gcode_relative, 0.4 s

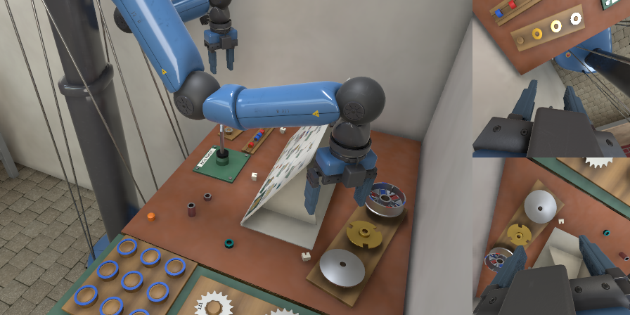R 533 -426 186, 0 0 -100, -96 -29 0, 94. L 250 180 175, 2 0 -100, -86 -50 -1, 49. Base. Camera 371 -961 704, -5 78 -62, 100 7 1

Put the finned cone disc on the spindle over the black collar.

T1 G91 G1 X7.7 Y-22.8 Z-27.9 A0.0 B0.0 C-8.0 S94.0
M100 (base) 0.4 0.2 0.0
